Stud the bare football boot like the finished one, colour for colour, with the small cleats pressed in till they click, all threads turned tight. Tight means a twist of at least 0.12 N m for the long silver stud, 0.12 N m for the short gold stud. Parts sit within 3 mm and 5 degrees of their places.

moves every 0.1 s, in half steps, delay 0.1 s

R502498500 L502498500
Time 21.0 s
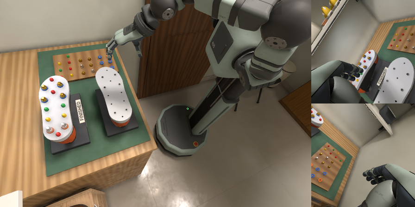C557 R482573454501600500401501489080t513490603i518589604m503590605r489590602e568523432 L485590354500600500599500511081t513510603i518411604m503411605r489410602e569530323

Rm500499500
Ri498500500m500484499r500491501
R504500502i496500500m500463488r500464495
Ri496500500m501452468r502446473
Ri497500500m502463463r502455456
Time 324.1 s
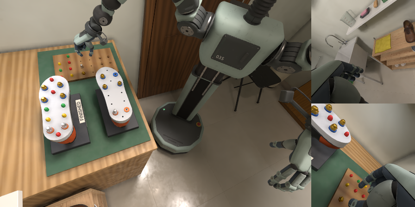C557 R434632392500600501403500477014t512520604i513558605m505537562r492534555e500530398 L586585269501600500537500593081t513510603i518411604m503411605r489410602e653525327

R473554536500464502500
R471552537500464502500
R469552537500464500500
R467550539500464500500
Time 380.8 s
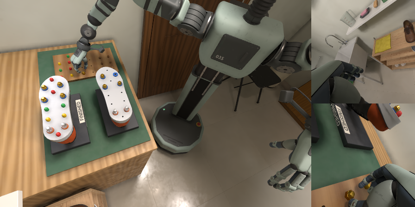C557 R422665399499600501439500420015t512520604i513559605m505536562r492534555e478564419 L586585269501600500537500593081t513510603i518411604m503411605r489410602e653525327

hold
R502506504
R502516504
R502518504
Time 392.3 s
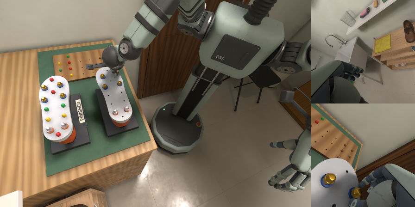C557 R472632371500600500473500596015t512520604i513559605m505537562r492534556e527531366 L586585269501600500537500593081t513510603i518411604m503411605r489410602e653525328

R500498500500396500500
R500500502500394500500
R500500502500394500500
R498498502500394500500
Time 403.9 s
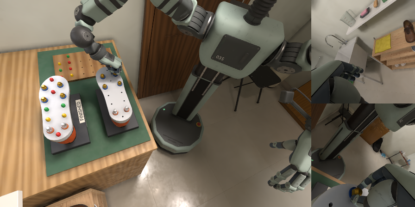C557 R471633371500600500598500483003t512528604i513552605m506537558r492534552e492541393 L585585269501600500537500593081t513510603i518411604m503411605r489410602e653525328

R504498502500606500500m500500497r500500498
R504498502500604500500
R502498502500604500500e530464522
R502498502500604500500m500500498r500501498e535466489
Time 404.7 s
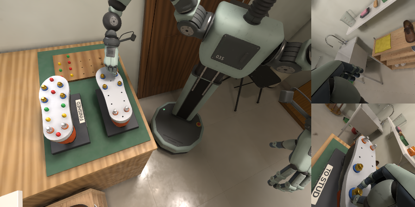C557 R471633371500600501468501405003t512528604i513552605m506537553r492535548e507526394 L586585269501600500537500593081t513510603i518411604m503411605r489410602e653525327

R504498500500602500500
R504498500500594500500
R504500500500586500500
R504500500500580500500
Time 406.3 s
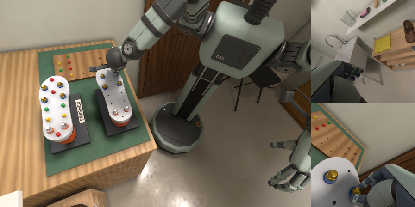C557 R472633371499600501504499600004t514528604i513552606m506538552r492536547e519535366 L586585269501600500537500593081t513510603i518411604m503411605r489410602e653525327

R500500502500606498500
R500500504500606498500t500510497i501489497
R500498504500604500500t500504499i500496499
R500500504500602500500t501500500i500501500e409536616
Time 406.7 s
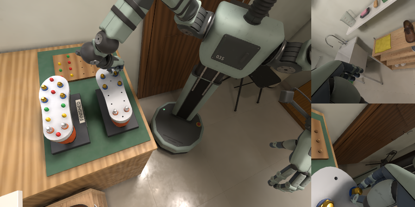C557 R471633371499600501575500566004t513528605i513552606m506538552r492536547e498538384 L586585269501600500537500593081t513510603i518411604m503411605r489410602e653525327

R502500504500568500500t501499500
R502498504500526500500i500501500
R504498500500504500500t501499500
Rt501498500i500502500
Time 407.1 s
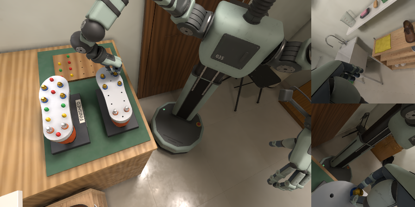C557 R471633372499600501595500530007t513526605i513554606m506538552r492536547e490542396 L585585269501600500537500593081t513510603i518411604m503411605r489410602e653525327

Rt500493500i500506500m500500502r500499502
Ri500505500m500499504r500499504
Rt499496500i500503500m499500506r500499504
Rr500499505
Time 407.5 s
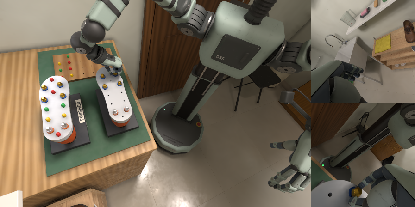C557 R471633371500600501595500531015t513521605i513559606m506537555r492535550e490542395 L586585269501600500537500593081t513510603i518411604m503411605r489410602e653525327

R504498502500468502500m500500505r500499504e515500459
R504498500500426502500i500499500m500499503r500499504
R506500496500402502500m500499503
R508498497500396500500m500500502
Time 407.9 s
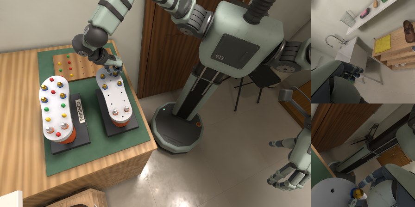C557 R471633371499600500577500563015t513520605i513559606m505537560r492534555e499539381 L585585269501600500537500593081t513510603i518411604m503411605r489410602e653525327

R506498501500396500500e588476422
R502498506500398502500
R502496506500398502500m500500501
R502498504500396500500
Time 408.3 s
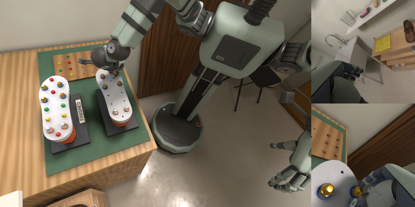C557 R471633371499600500509500600015t513520605i513558606m505537562r492534555e517533368 L586585269501600500537500593081t513510603i518411604m503411605r489410602e653525328

R502498502500396500500
R500498500500396502500
R500498500500396502500
R500498502500398500500
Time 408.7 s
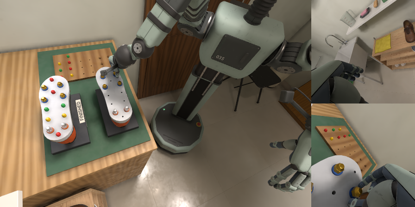C557 R472633371500600501435499576015t513520605i513558606m505537562r492534555e530528368 L586585269501600500537500593081t513510603i518411604m503411605r489410602e653525328

R500498502500396500500
R500500502500396500500
R500500502500404500500e461476563
R498500500498412500500e461482557
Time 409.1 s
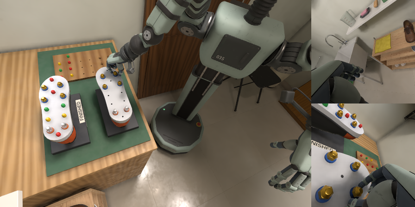C557 R472633371500600501400500500015t513520605i513558606m505537562r492534555e527522379 L586585269501600500537500593081t513510603i518411604m503411605r489410602e653525328

R498498500498416500500e460490551
R500498502500420502500e454496552
R502498502500420502500e446506551
R500498500500412500500e443516537
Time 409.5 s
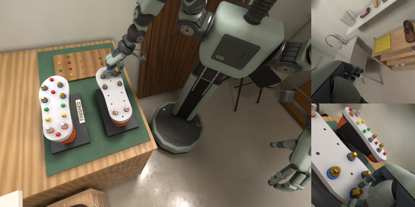C557 R472633371500600501418500442015t513520605i513558606m505537562r492534555e518521391 L586585269501600500537500593081t513510603i518411604m503411605r489410602e653525327

R500498502500402500500e441532509
R500498502498396500500e440538501
R502498500498394500500
R502500500498394500500
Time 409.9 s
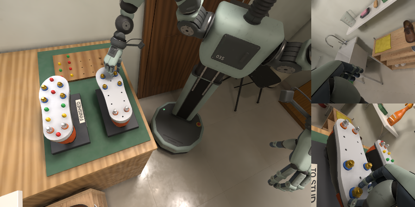C557 R471633371500600501481501402015t513520605i513558606m505537562r492534555e505527394 L586585269501600500537500593081t513510603i518411604m503411605r489410602e653525327

R502498502498396502500
R504498502500396502500
R506498500502396500500
R504498500502396500500
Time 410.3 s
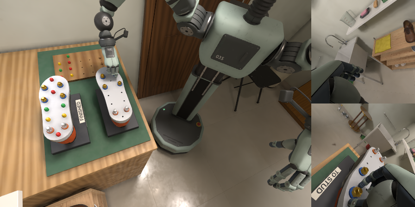C557 R471633371499600501557501418015t513520605i513558606m505537562r492534555e496536395 L586585269501600500537500593081t513510603i518411604m503411605r489410602e653525327

R504498502500396500500
R504500502500398500500
R504500502500398500500e491530465
R504498502502398502500t500505500i500495500
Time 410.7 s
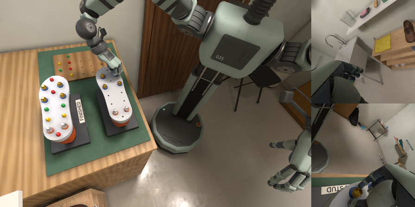C557 R471633371499600500597501474015t513520605i513558606m505537562r492534555e492544388 L585585269501600500537500593081t513510603i518411604m503411605r489410602e653525327

R504496502502398502500t500506500i500493500e524518430
R506498500502420500500t500506500i500493500
R504498500500462500500t500506500i501493500
Rt500506499i500498499
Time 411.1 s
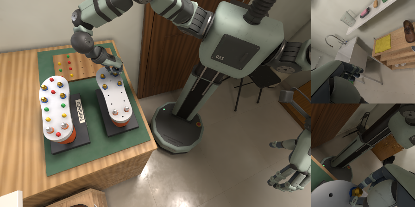C557 R472633370499600501592500539006t513526605i513553606m505537562r492534555e497547375 L586585269501600500537500593081t513510603i518411604m503411605r489410602e653525327

Rt500502499i501495499
Rt500505498i501491497m500500499r500500499
Rt501509497i502486496m500500497r500500497
R504498502500524500500t502511497i503485495
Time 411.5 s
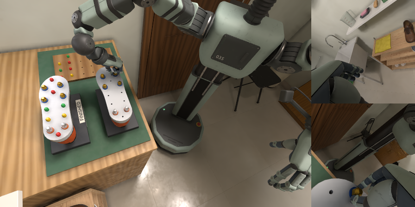C557 R472633371499600500592500539004t512527604i513552606m505537562r492534555e497546375 L586585269501600500537500593081t513510603i518411604m503411605r489410602e653525328

R502498502500566500500m500500497
R500498504498596500500t502511496i502486495m500500497r500500498
R500498504498604500500r500500498
R502498504500604500500m500500497r500500498
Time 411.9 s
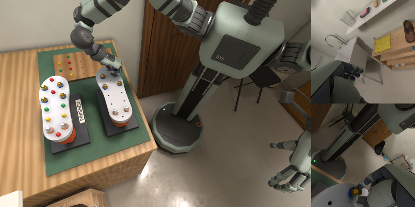C557 R471633371499600500599501487004t512528604i514551606m505537558r492534552e492542391 L586585269501600500537500593081t513510603i518411604m503411605r489410602e653525328

R502498502500604500500
R502498502500604500500t503511497m500500497r500500498
R502496502500604500500
R502498502498604500500
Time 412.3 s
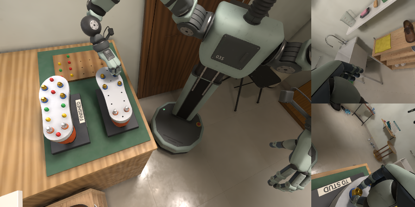C557 R471633371500600501552501415004t512527604i513551606m506537555r492534549e496534401 L586585269501600500537500593081t513510603i518411604m503411605r489410602e653525327

R504498504500602500500i502487496m500501498r500501498e539466489
R504498504500602500500e545472456
R504498500500604500500
R504498500500604500500
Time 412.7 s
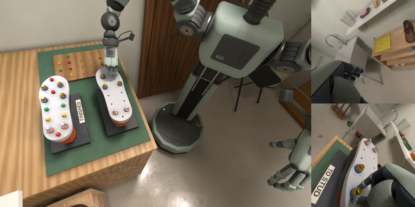C557 R471633371500600501485501401004t512527604i513551606m506538553r492535548e506527396 L586585269501600500537500593081t513510603i518411604m503411605r489410602e653525327

R504498502500604500500r500501499
R504498502502598500500
R506500500502588502500e594512378
R506500500502582502500
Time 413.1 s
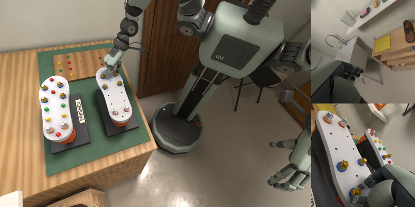C557 R471633371500600501421500439004t513527604i513551606m506538553r492536547e522525377 L585585269501600500537500593081t513510603i518411604m503411605r489410602e653525327

R506500500500580500500e602536399
R506500500500580500500e587528437
R504500502500584500500e560514469
R504500502500594500500e525502492
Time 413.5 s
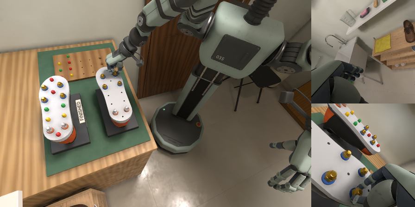C557 R471633371499600501400499495004t512528604i513551606m506538553r492536547e540530363 L586585269501600500537500593081t513510603i518411604m503411605r489410602e653525328

R504500500500602500500e501506494
R504500498500606500500
R504500498500606498500
R504500498500604498500
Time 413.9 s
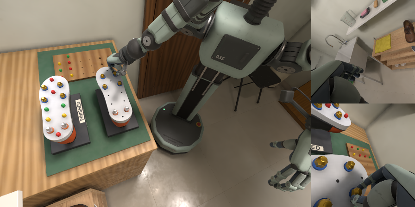C557 R472633371499600500425499566004t513527604i513551606m506538553r492536547e538532361 L586585269501600500537500593081t513510603i518411604m503411605r489410602e653525328

R504500498500604498500
R504500498500604498500
R504500498498604498500
R502500498498604498500
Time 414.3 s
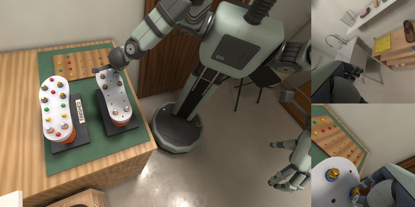C557 R472633371499600501505499600004t513527604i513551606m506538553r492536547e522535364 L586585269501600500537500593081t513510603i518411604m503411605r489410602e653525327

R502500500500602498500
R500500500500604498500
R500500502498604500500t501507498i501492497
R500500502498604500500t500501500i500499500
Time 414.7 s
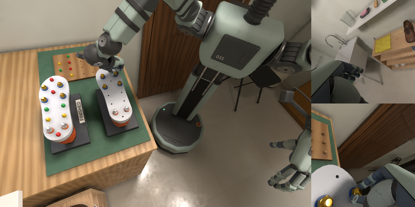C557 R471633371500600501568500574004t513527604i513551606m506538553r492536547e500538381 L586585269501600500537500593081t513510603i518411604m503411605r489410602e653525327

R500498502498586500500t500499500i500501500e422534605
R500498502500546500500
Rt501499500i500501500
Rt501499500
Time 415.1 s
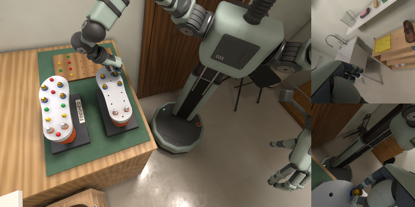C557 R471633371500600501595500531007t513526605i513554606m506538553r492536547e490542395 L585585269501600500537500593081t513510603i518411604m503411605r489410602e653525327

Rt501496500i500503499
Rt500493500i500507499m500500503r500499503
Rt499495500i499507498m500499505r500498505
R502500506i500503500m500500505r500498506
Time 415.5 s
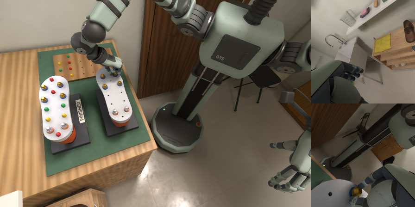C557 R471634371499600501595500532014t513522605i513558606m506538554r492535548e490542395 L586585269501600500537500593081t513510603i518411604m503411605r489410602e653525327

Rm500500505r500499505
Rm500500504r500500504
Ri500498500m500500502
Rm500500502
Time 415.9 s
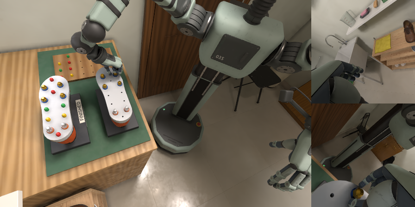C557 R471634371499600501595500532016t513520605i513560606m506537560r492534554e490542395 L586585269501600500537500593081t513510603i518411604m503411605r489410602e653525328

R502498502500498500500r500500501
R502498502500466500500
R504498500500424500500m500499501
R508496497500402502500e570482398
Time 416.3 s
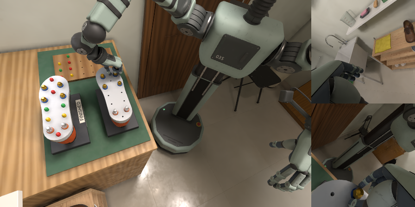C557 R471634372499600501587500549015t513520605i513558606m506537562r492534555e496540385 L585585270501600500537500593081t513510603i518411604m503411605r489410602e653525327

R508496497500396502500e581480409
R506498500500396500500e586480425
R502498504500398500500
R500498506500398500500
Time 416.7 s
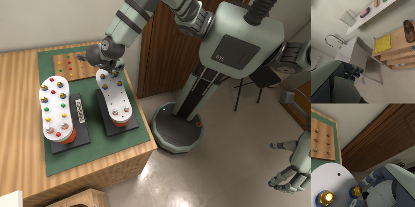C557 R472633371499600501526499597015t513520605i513558606m506536562r492534555e514535369 L586585269501600500537500593081t513510603i518411604m503411605r489410602e653525328

R502498504500398500500
R502498502500398502500
R502498500500398502500
R502498500500398500500
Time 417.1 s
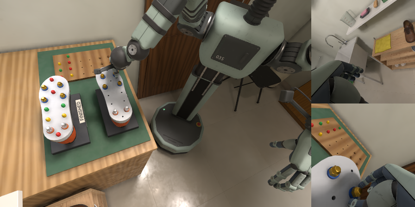C557 R472633371499600501442499582015t513520605i513558606m506536562r492534555e529530366 L586585269501600500537500593081t513510603i518411604m503411605r489410602e653525328

R500498502500398500500
R498498502500396500500
R498500502500396500500
R498500502498404500500
